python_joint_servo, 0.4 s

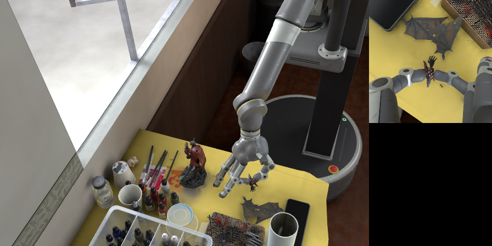R joints -96 46 -17 91 33 37 3, 81 691 35, -14 33 -93, 78 62 10, 14, tips 0 -21 157, 30 110 169, 0 17 160, -30 109 169. Torso joints 666. Camera -105 1470 1253, 30 -59 -75, -92 -37 -8
arm.servo_j([-1.679, 0.803, -0.289, 1.591, 0.580, 0.638, 0.059])
arm.gripper.move(0.014)
arm.move_thumb(0.000, -0.021, 0.157)
arm.move_index(0.030, 0.110, 0.169)
arm.move_middle(0.000, 0.017, 0.160)
arm.move_ring(-0.030, 0.109, 0.169)
torso.move(0.666)

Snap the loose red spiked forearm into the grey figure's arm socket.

arm.servo_j([-1.655, 0.812, -0.248, 1.634, 0.623, 0.587, 0.003])
arm.gripper.move(0.000)
arm.move_thumb(0.000, -0.019, 0.156)
arm.move_index(0.030, 0.116, 0.164)
arm.move_middle(0.000, 0.013, 0.159)
arm.move_ring(-0.030, 0.109, 0.168)
